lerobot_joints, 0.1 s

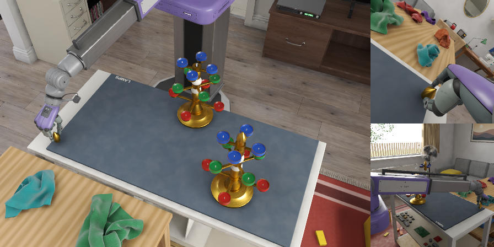R joints 3 80 293 7 -43 -10, 921 -12 48, 0 0 -100, 100 8 0, 7, tips 16 26 122, 15 65 123, 7 31 73, -8 29 67, -16 31 57. Torso joints 686. Base. Camera 1416 889 1163, -55 -35 -76, -53 85 0
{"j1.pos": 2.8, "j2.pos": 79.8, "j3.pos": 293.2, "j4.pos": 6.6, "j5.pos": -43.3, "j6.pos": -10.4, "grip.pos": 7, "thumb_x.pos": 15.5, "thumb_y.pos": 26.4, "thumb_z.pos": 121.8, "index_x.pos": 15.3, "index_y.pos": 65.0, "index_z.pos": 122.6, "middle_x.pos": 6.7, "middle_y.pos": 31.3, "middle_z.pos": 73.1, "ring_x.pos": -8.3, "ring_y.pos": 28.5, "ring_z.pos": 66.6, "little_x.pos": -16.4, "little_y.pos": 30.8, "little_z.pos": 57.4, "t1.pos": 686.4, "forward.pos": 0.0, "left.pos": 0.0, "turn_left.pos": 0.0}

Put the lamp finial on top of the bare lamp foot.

{"j1.pos": 1.0, "j2.pos": 82.5, "j3.pos": 262.3, "j4.pos": 4.8, "j5.pos": -45.7, "j6.pos": -7.6, "grip.pos": 0, "thumb_x.pos": 16.5, "thumb_y.pos": 41.4, "thumb_z.pos": 116.8, "index_x.pos": 17.6, "index_y.pos": 49.6, "index_z.pos": 119.5, "middle_x.pos": 6.7, "middle_y.pos": 31.6, "middle_z.pos": 71.2, "ring_x.pos": -8.4, "ring_y.pos": 28.5, "ring_z.pos": 64.2, "little_x.pos": -15.8, "little_y.pos": 30.9, "little_z.pos": 58.1, "t1.pos": 686.5, "forward.pos": -0.1, "left.pos": 0.2, "turn_left.pos": 0.0}
